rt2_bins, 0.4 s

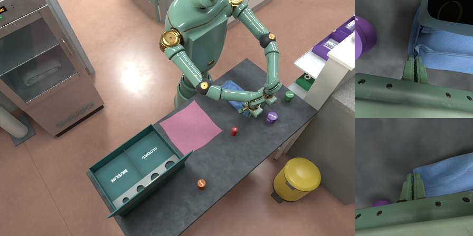R 561 -45 15, -6 6 -100, -100 -1 6, 3. L 561 60 15, -7 -7 -100, -100 0 7, 3. Base. Camera 981 -820 1398, -43 26 -86, 62 78 -8

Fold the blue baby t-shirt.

0 122 128 150 127 127 128 244 122 128 150 128 126 130 243 128 128 128
